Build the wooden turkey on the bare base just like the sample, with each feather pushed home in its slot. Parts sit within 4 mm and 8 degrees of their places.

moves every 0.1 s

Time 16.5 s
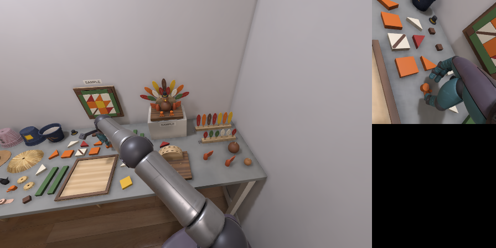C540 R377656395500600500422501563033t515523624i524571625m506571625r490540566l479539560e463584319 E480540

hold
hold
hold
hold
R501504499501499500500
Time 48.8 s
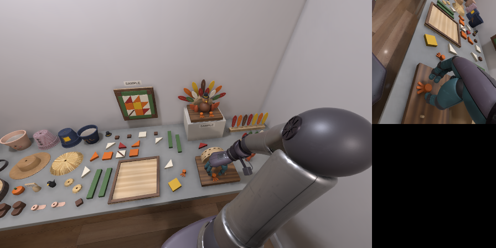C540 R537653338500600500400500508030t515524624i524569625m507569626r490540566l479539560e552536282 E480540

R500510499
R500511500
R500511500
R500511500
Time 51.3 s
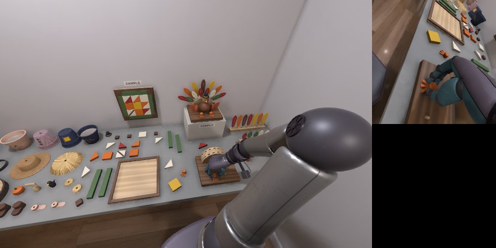C540 R537658338500600500400500508011t515533624i524557625m506561625r490540560l479540554e556538285 E480540

Rt500511497r500501497l500501498
hold
R500500499500501500500
R500500500500504500500r500501498l500501498
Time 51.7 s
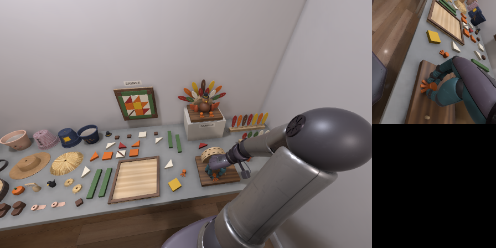C540 R537658338500600500400500509011t515533624i524557625m506561625r490541558l479541552e556538285 E480540

R500499500500507500500
R500499501500508500500
R500500501500507500500r499501499
R500500500
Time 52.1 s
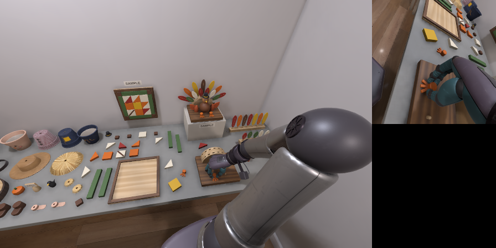C540 R537658338500600500401500516011t515533624i524557625m506561625r490542556l478541551e556538284 E480540

hold
hold
hold
Rt500506498i499497499m500497498
Rt500501500i500499500m500499500
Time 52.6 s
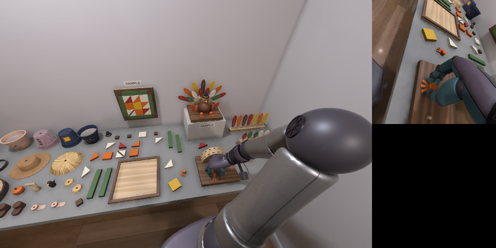C540 R537658338500600500402500518012t515533624i524557625m506562625r490542556l478541551e555538284 E480540

R500499500t500498500i500502500m500502500
Rt500496500i500504500m500504500
Rt500491500i501511500m500509500r500499502l500499501
Ri500512500m500507500r500498506l501497503
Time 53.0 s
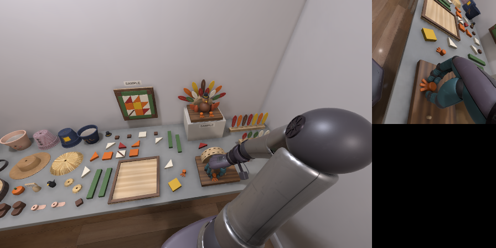C540 R537658338500600500402500518026t515526624i525565625m507568625r490541557l478541551e555537284 E480540

Rt500495500i500508500m500504500r500500505l501498505
Rt500499500i499502500r500500503
Rr500500502l500500502
Rr500500502l500500502
Rr500500502
Rr500500502
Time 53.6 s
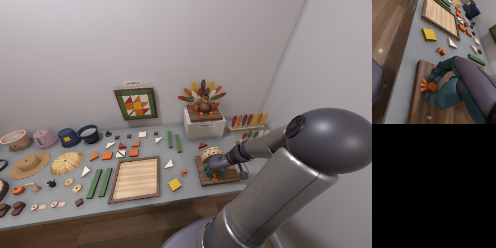C540 R537658338500600500402500517031t515524624i524570625m507570625r490541564l478539557e555537284 E480540

Rr500500502l501500502
Rr500500502
hold
Rr500499501l500500501
R500499500
R500491499
R499483500500501500500t500499500i500502500m500501500
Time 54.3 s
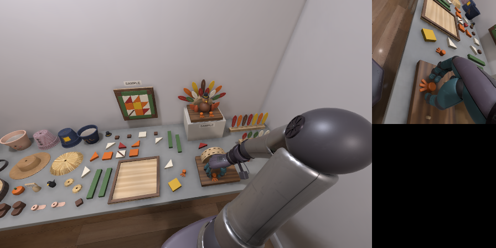C540 R537657338500600500402500517031t515524624i524570625m507570625r490540566l479539559e555537283 E480540

R491475502500504500500
R480474505500508500500
R464483510500514500500
R450495514500519500500
